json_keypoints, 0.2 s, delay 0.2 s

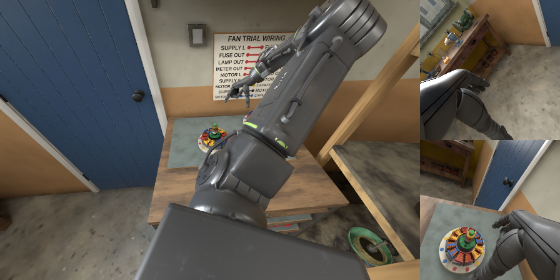R 108 -655 1093, 5 26 -97, 99 -16 0, 61, tips 12 -11 103, 13 90 104, 5 37 62, -8 34 55, -18 33 50. L 504 262 1066, 0 0 -100, -100 0 0, 81, tips 13 10 103, 18 -89 104, 3 -90 105, -11 -90 102, -24 -88 86. Base. Head -75 43. Camera 72 -81 1405, 19 -71 -68, -97 -26 0
{"right": {"points": [102.7, -685.4, 1209.3, 68.2, -648.1, 1093.2, 148.2, -661.3, 1093.5], "thumb": [12.4, -10.5, 102.9], "index": [12.6, 89.5, 103.6], "middle": [5.3, 36.7, 62.0], "ring": [-8.0, 33.5, 55.3], "little": [-17.5, 33.1, 50.3]}, "left": {"points": [503.9, 262.4, 1186.4, 453.4, 262.3, 1066.5, 554.0, 262.4, 1066.3], "thumb": [12.6, 10.3, 103.3], "index": [17.8, -89.0, 104.3], "middle": [3.3, -89.5, 105.3], "ring": [-10.6, -90.1, 102.1], "little": [-23.7, -87.9, 85.7]}, "base": [0.0, 0.0, 0.000], "head": [-1.310, 0.751]}

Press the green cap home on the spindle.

{"right": {"points": [90.5, -689.1, 1204.9, 57.2, -650.4, 1089.0, 136.6, -666.6, 1089.0], "thumb": [12.5, -10.5, 102.5], "index": [12.7, 89.5, 103.5], "middle": [5.3, 36.2, 61.6], "little": [-17.4, 33.1, 50.4]}, "left": {"points": [504.1, 262.3, 1186.3, 453.5, 262.4, 1066.5, 554.1, 262.5, 1066.2]}, "base": [-0.1, -0.1, 0.000], "head": [-1.308, 0.751]}
